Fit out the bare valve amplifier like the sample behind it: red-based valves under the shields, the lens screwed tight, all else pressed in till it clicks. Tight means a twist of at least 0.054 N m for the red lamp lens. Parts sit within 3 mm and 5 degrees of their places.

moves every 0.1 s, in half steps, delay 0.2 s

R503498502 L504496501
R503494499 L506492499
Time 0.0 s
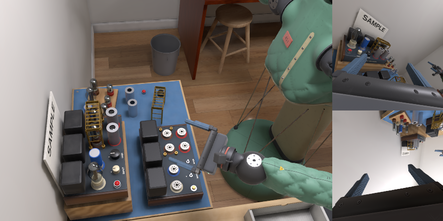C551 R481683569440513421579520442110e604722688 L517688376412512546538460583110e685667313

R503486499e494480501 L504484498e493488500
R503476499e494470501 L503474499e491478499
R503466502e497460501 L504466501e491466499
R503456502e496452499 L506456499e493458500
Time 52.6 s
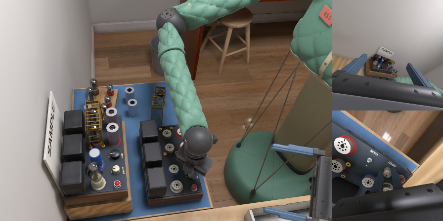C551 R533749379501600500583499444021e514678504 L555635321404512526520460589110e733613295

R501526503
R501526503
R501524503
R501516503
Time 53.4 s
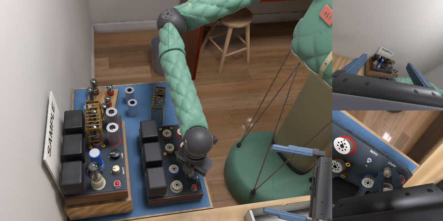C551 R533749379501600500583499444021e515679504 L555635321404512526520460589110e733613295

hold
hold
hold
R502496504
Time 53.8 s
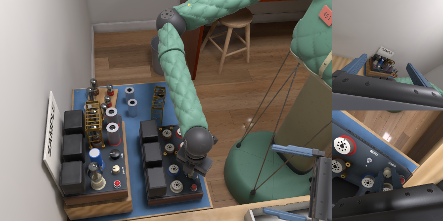C551 R533749379501600500583500444021e514679504 L555635321404512526520460589110e733613295

hold
R502496504500500500500
hold
R502496504500500500514
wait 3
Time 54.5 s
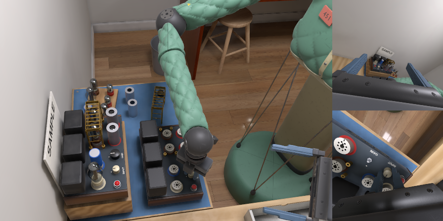C551 R533749379500600500583500444034e514678504 L555635321404512526520460589110e733613295

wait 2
R499482502
R498464506
R495442525497500501500
R488432553495500504512
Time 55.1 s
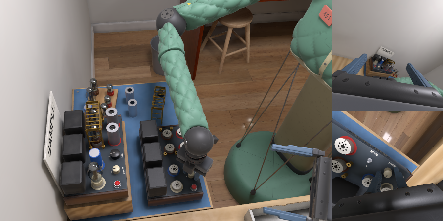C551 R533748380500600500583500444035e514678504 L555635321404512526520460589110e733613295

R476438585487502513500
R467458608476502520500
R459470624468500529500
R459480624469500532500
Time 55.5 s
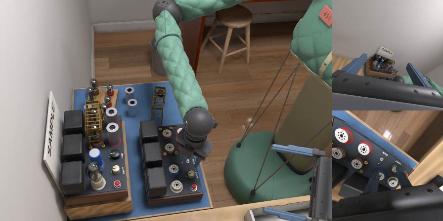C551 R530736389496600495583501444047e510672517 L555635321404512526520460589110e733613295

R461486628480502525500
R465488629494502515500e514478628
R465488633503502509500e517468623
R466490632507502505500e523466615
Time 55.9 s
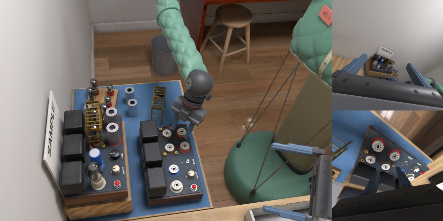C551 R522731415476594476582506443047e510670552 L555635321404512526520460589110e733613295

R467490637511502498500e528464611
R468492638516502491500e530462601
R471492642523502477500e531458594
R477494640525500466500e531460579
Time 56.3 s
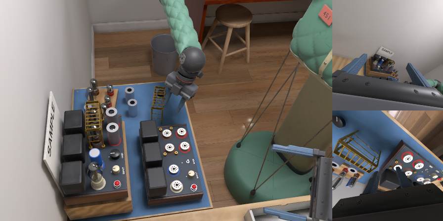C551 R514729443472594480581511442047e515662579 L555635321404512526520460589110e733614295

R479496631522500464500e532470570
R480502617516500470500e532476563
R483508592511500481500
R485514565
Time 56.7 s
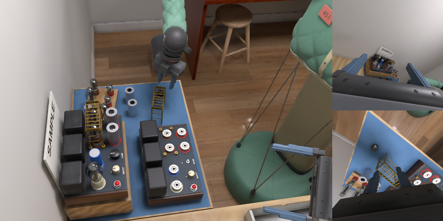C551 R509729472491599495582505443047e523654599 L555635321404512526520460589110e733614295

R494514534
R497510515
R501504503500500500500
R502500501
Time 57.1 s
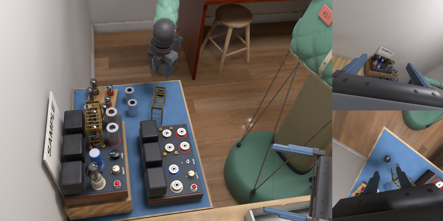C551 R506731486500600500582500443047e529651608 L555635321404512526520460589110e733614295

hold
hold
R502516501
R502538501
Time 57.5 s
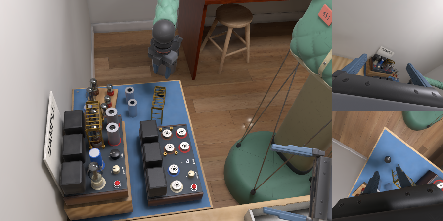C551 R506732487500600500582500443047e529652609 L555635321404512526520460589110e733614295

R503566502501500498500
R502582501
R502594501e493538476
R502590501e493534476
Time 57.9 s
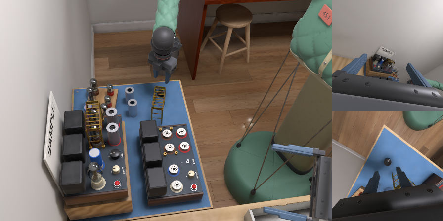C551 R506742486501600500582500443047e529655607 L555635321404512526520460589110e733614295

R503572502e494532477
R502552504e495524482
R502530501
R501516503
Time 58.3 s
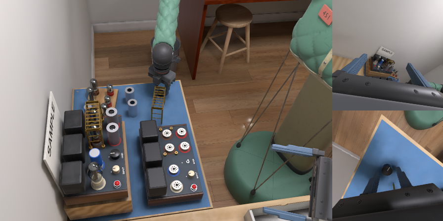C551 R506760486501600501582500443047e528662604 L555635321404512526520460589110e733614295

hold
hold
R502498501500500500474
R502498501
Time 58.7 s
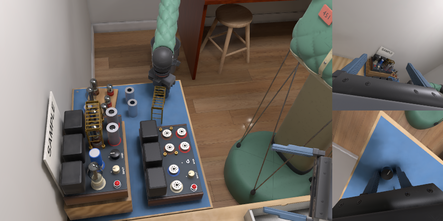C551 R506763486500600500582500443047e528663603 L555635321404512526520460589110e733614295

hold
hold
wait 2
R501482503
R501462503
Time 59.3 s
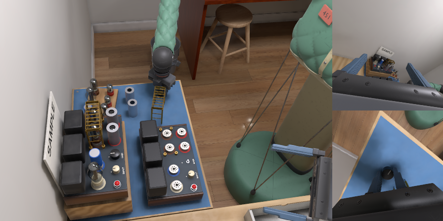C551 R506763486501600501582500443030e528664602 L555635321404512526520460589110e733614295

R501432503
R502406501
R503380492498492499500
R505378482499480502500e487460494
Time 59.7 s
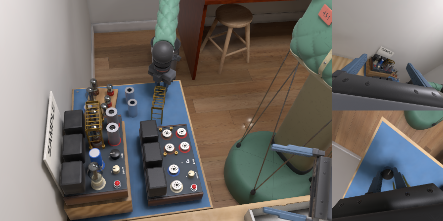C551 R506753486500600500582500443030e528661604 L555635321404512526520460589110e733614295

R512388455498454506500e473462472
R519414430498432511500e463478448
R520450414496420519500e461496437
R517476408494414527500e463502434
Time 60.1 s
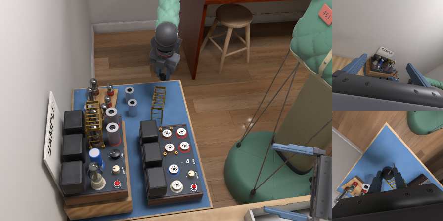C551 R508730479497600499593502464030e526652604 L555635321404512526520460589110e733614295

R519494404494410534500e464504432
R518500406496412538500
R522506404501412534500
R525506403507412529500
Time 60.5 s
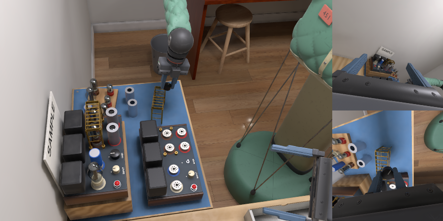C551 R511725459480597489594522525030e519651592 L555635321404512526520460589110e733614295

R526506402513410523500e461490401
R527508400518408520500e461484394
R529508404523408513500e464474386
R532510408527410506500
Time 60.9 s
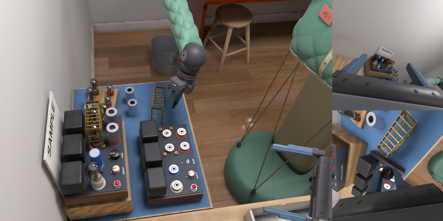C551 R516727438471593479553534578030e512651575 L555635321404512526520460589110e733614295

R531506412531412497500
R534508412534410489500
R533508416533410487500
R533510416531410487500
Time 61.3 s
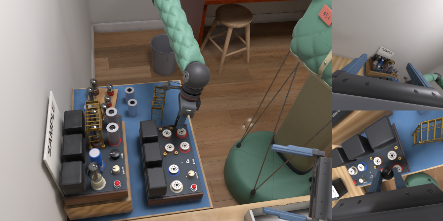C551 R522730418483597483492516598030e505645550 L555635321404512526520460589110e733614295

R529516418522414489500
R526520426516422491500
R519526448508442496500
R511530469501464498500
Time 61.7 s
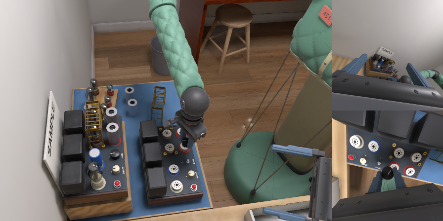C551 R529733400498600497436501576030e503641523 L555635321404512526520460589110e733613295

R505524489497484501500
R500512500
R501502503
hold
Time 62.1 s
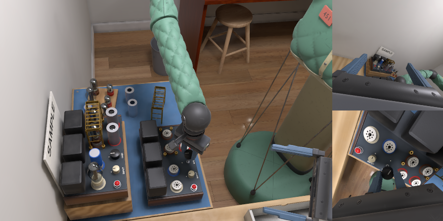C551 R531739393500600499420501560030e505645512 L555635321404512526520460589110e733613295

hold
hold
hold
hold
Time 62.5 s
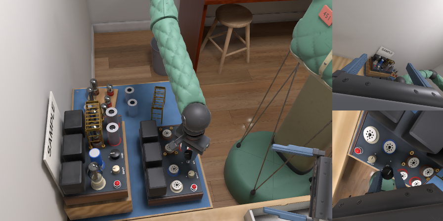C551 R531739393500600499420501560030e505645512 L555635321404512526520460589110e733613295

hold
hold
R502514504502500501500
R502528504
R503534502
